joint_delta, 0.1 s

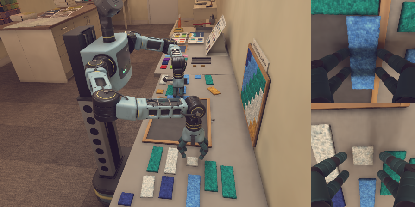R joints 88 66 -97 86 90 -82 21, 499 -399 55, 0 0 -100, 100 -2 0, 51, tips 19 -34 131, 19 34 131, -19 34 131, -19 -33 131. L joints 71 31 -83 111 74 -95 -12, 397 68 39, 0 4 -100, 0 100 4, 43, tips 19 30 131, 19 -30 131, -19 -30 131, -19 30 131. Torso joints 640. Base. Camera 516 -1057 711, -19 82 -53, 98 18 -7

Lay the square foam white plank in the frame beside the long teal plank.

R470492492488492536498499t500500500i500500500m500499500r500500500 L500481477480486495505486t500496499i500506499m500506499r500494499 B500500500
